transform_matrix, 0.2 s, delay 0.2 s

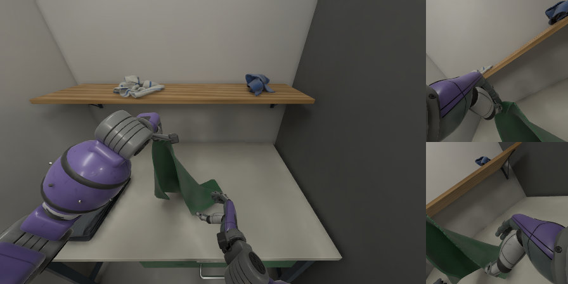R 377 20 999, 55 75 -37, 81 -59 0, 66, tips 15 6 124, 21 88 125, 4 87 125, -13 88 122. L 503 184 1192, 47 10 -88, -86 -18 -48, 0, tips 16 -43 122, 19 -58 125, 4 -57 125, -13 -51 122. Base. Head 0 34. Camera 95 1 1451, 83 0 -56, 0 -100 0
right matrix: 0.222 0.805 0.549 0.377 0.296 -0.593 0.749 0.020 0.929 -0.004 -0.370 0.999; gripper: 0.066; thumb: 0.015 0.006 0.124; index: 0.021 0.088 0.125; middle: 0.004 0.087 0.125; ring: -0.013 0.088 0.122
left matrix: 0.205 -0.859 0.469 0.503 -0.979 -0.182 0.096 0.184 0.003 -0.478 -0.878 1.192; gripper: 0.000; thumb: 0.016 -0.043 0.122; index: 0.019 -0.058 0.125; middle: 0.004 -0.057 0.125; ring: -0.013 -0.051 0.122
base: 0.000 0.000 0.000
head: -0.001 0.599

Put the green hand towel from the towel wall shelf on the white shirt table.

right matrix: 0.260 0.800 0.541 0.371 0.344 -0.601 0.722 0.051 0.902 -0.002 -0.431 1.001; gripper: 0.061; thumb: 0.015 0.011 0.124; index: 0.021 0.085 0.125; middle: 0.004 0.085 0.125; ring: -0.013 0.085 0.122
left matrix: 0.273 -0.844 0.462 0.506 -0.962 -0.241 0.129 0.180 0.002 -0.480 -0.877 1.196; thumb: 0.019 -0.066 0.111; index: 0.020 -0.040 0.118; middle: 0.005 -0.048 0.121; ring: -0.013 -0.052 0.122
head: -0.003 0.598
